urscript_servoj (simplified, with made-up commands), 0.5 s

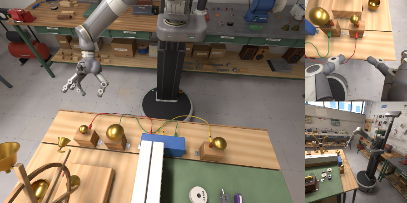R joints 11 55 -55 109 81 73 -49, 529 -417 174, 58 -2 -82, -4 -100 0, 64, tips 0 -44 170, 30 125 157, 0 43 172, -30 124 157. Torso joints 908. Base. Camera 999 -61 760, -60 -6 -80, -8 100 -1
servoj([0.1870, 0.9681, -0.9587, 1.9089, 1.4152, 1.2726, -0.8633])
rq_move(148)
set_thumb([0.000, -0.044, 0.170])
set_index([0.030, 0.125, 0.157])
set_middle([0.000, 0.043, 0.172])
set_ring([-0.030, 0.124, 0.157])
set_torso([0.908])
set_base([0.000, 0.000, 0.0000])

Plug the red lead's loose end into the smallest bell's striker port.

halt
